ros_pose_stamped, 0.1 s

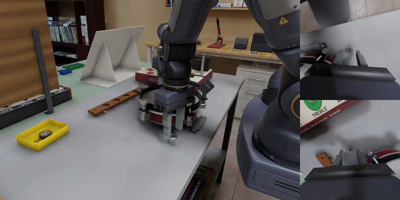R 516 -139 56, -1 0 -100, -95 32 1, 40. L 338 164 57, -1 0 -100, 30 95 0, 40. Base. Camera 142 644 369, 45 -79 -40, -87 -50 1
right_pose: {position: {x: 0.5163, y: -0.1387, z: 0.0560}, orientation: {x: 0.582, y: -0.813, z: -0.001, w: 0.005}}
right_gripper: {position: 0.0405}
left_pose: {position: {x: 0.3381, y: 0.1643, z: 0.0572}, orientation: {x: -0.151, y: -0.988, z: -0.001, w: 0.005}}
left_gripper: {position: 0.0396}
base: {forward: 0.0000, left: 0.0000, turn_left: 0.000}

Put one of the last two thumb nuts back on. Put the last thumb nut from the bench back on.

right_pose: {position: {x: 0.5157, y: -0.1387, z: 0.0523}, orientation: {x: 0.582, y: -0.813, z: -0.001, w: 0.005}}
left_pose: {position: {x: 0.3375, y: 0.1643, z: 0.0527}, orientation: {x: -0.152, y: -0.988, z: -0.001, w: 0.005}}
